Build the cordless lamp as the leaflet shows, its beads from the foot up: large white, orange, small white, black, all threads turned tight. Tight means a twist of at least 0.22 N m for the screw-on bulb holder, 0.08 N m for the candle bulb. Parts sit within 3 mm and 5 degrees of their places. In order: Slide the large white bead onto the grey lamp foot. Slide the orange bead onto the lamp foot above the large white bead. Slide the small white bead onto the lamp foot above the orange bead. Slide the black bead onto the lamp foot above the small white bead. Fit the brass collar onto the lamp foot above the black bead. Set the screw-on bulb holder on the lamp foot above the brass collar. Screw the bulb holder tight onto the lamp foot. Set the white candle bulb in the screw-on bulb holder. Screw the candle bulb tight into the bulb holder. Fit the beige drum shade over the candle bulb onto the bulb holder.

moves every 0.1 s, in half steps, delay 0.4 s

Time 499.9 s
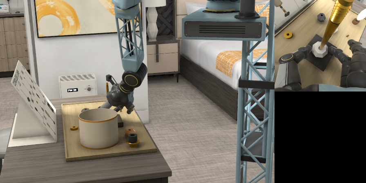C516 R464649700457573553574494567058t500458676i530596675m500539678r470596675e497491620

R503462497496496496500i500508494r500509494
R508444489493492493500r500506495e506424528
R517428477490488493500i500502498r500505496e519400530
R530422456489486492500
R542428438490486490500
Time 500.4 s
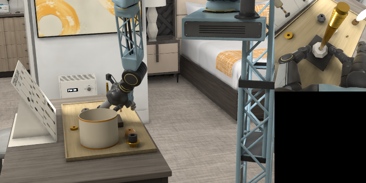C516 R464647700457573553574494567059t500458676i530620661m500540678r470617663e497488621

R552440425491486492500i500503497
R559454415491488492500
R559468412491488492500e572444476
R558482413491488492500
R551504423490486490500
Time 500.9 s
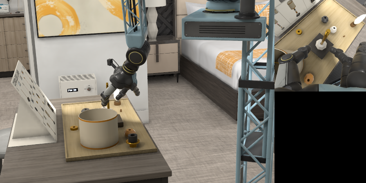C516 R470630691457580542566495575059t500458676i530622659m500540678r470625657e503464627

R541530439487484487500
R524554465487486487500
R510566484490488490500e428552527
R501564496491492494500e431558522
R500554500494494497500
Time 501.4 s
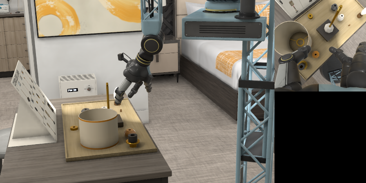C516 R484623669459586531556497583059t500458676i530622659m500540678r470625657e519451623

R500538503
R500522503499498499500
R500510500
hold
hold
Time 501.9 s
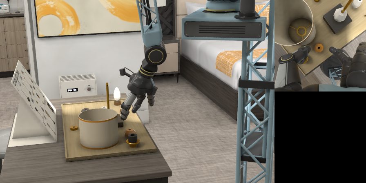C516 R487638663462590521548499588059t500458676i530622659m500540678r470625657e505462627

hold
R500504500
R500510500500502500500
R500524497500504500500
R500536494500504500500
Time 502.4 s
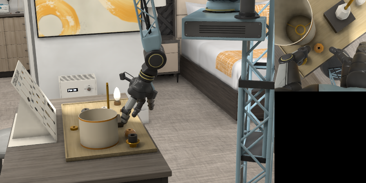C516 R487641663463590521548500588059t500458676i530622659m500540678r470625657e502465627

R499548493500504500500
R499552496e482558490
R500548497e482550493
R500536500e484538496
R500522500e490524499
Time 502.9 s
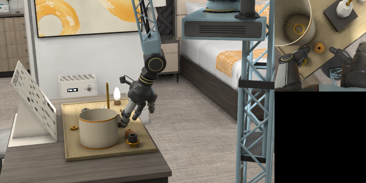C516 R487645663463591521549500587059t500458676i530622659m500540678r470625657e501470626

R501510501e494512500
R501504501e497502500
Re499500501
hold
hold
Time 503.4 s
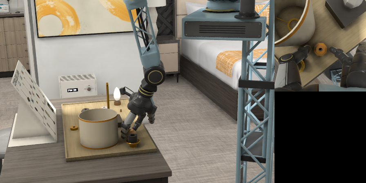C516 R487656662463590522550499586059t500458676i530622659m500540678r470625657e497481624

Rt500501500i500502498m500498500
Rt500505500m500495500
Rm500495500
Rt500505500i500503497m500495500
Rt500505500m500495500
Rt500505500m500495500
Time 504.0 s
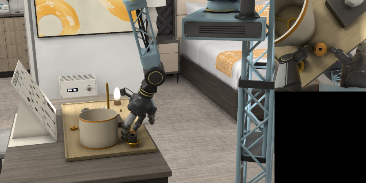C516 R487656662463591522550500586059t500458676i530622659m500540678r470625657e497482624

Rt500505500m500495500
Rt500505500m500495500
Rt500505500m500499500
Rt500502500m500496499r500499501
Rt500504499i500501499m500491498r500496504
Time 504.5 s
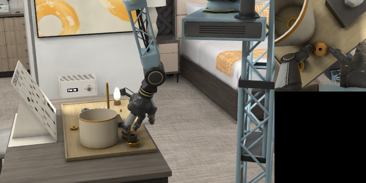C516 R487656662463591522550500586045t500464676i530621660m500533678r470625657e497482624

Rt500507498i500496503m500486496r500493506
Ri500493506r500492506
R500496500t500508498i500493505m500486496r500490508
R500488500i500495504r500493505
R501474501500498500500i500496503
R499458504500492500500i500494504r500498501e510456510
R487440518500486500500i500497502r500496502e503438531
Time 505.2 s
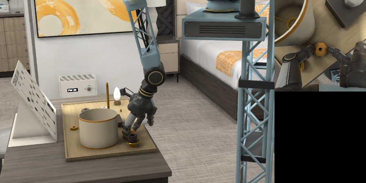C516 R487656662463591522550500586040t500467676i530616664m500530678r470619662e497482624

R478424537499482499500r500495503e497424554
R468412550497482500500i500499501r500494503
R465406555499484501500r500494503
R462404558500488500500
R462406558500490500500i500501499r500495502e520398585
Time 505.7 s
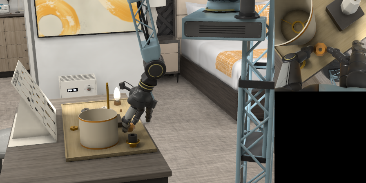C516 R486648663462590520546499589039t500467676i530607671m500530678r470608670e498473627

R462406561500490500500r500495502e529400585
R463408560500488500500e536404586
R462412555500486500500i500497501r500496502
R466422551500484500500
R476446538500484500500i500495503r500498501
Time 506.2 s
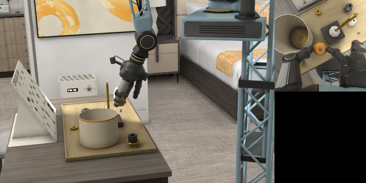C516 R478627676460591514534500594039t500467676i530606671m500530678r470601674e499448648

R486474523500486500500i500494503
R494496509500492500500
R496504501
Ri500496501
R500502500
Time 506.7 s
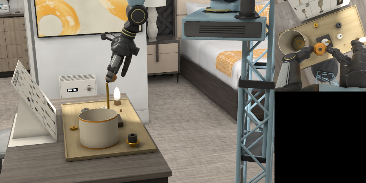C516 R469604691459591509521500598039t500467676i530604672m500530678r470594676e508427670

Ri500497501
hold
hold
R499500504
R496500510
